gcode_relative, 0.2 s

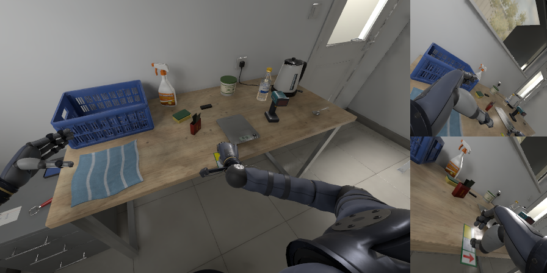R 523 -274 34, 45 -15 -88, 83 -28 48, 29, tips 14 23 125, 24 67 125, 6 67 125, -10 40 66, -22 40 59. L 564 215 251, 12 -99 -10, -97 -9 -21, 96, tips 15 12 123, 21 -106 124, 4 -106 125, -13 -107 122, -28 -104 102. Camera 127 -32 590, 67 -28 -69, -38 -92 0

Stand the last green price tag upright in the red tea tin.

T1 G91 G1 X-21.4 Y3.8 Z7.3 A-2.5 B-5.2 C-2.3 S26.3
T1 M100 (thumb) 0.3 3.1 -0.3
